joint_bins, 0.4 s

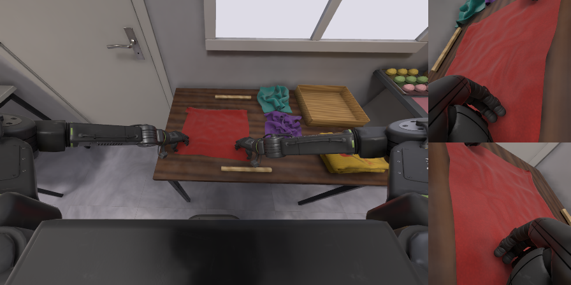R joints 78 51 -121 115 20 -31 65, 438 -132 773, 3 2 -100, 76 65 3, 54, tips 12 3 104, 17 69 106, 3 69 106, -10 69 103, -23 71 92. L joints 81 51 -123 106 44 -19 36, 468 158 773, 2 -1 -100, -65 76 -2, 41, tips 12 -13 104, 17 -66 105, 3 -67 105, -11 -65 102, -23 -67 92. Torso joints 712. Base. Head 0 58. Camera 121 0 1368, 53 0 -85, 0 -100 0

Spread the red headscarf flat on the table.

128 129 128 129 127 128 128 85 129 147 127 128 120 127 128 124 127 128 123 128 128 125 128 128 130 128 129 127 128 128 76 128 129 129 128 130 128 128 131 128 128 132 128 128 134 128 128 128 128 128 128 128
